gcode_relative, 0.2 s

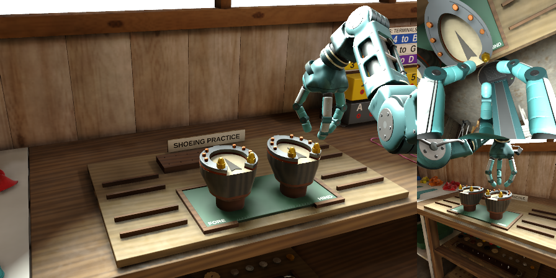R 636 -85 1075, 1 0 -100, -77 -64 0, 38, tips 0 -28 153, 24 14 152, -24 14 152. Base. Camera -151 411 1417, 89 -26 -38, -28 -96 0

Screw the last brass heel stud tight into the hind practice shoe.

G91 G1 X-24.3 Y3.6 Z33.6 A0.0 B0.0 C0.0 S68.8
M100 (thumb) 0.0 -11.3 -0.5
M100 (index) 9.5 5.3 0.5
M100 (middle) -9.8 5.5 0.5
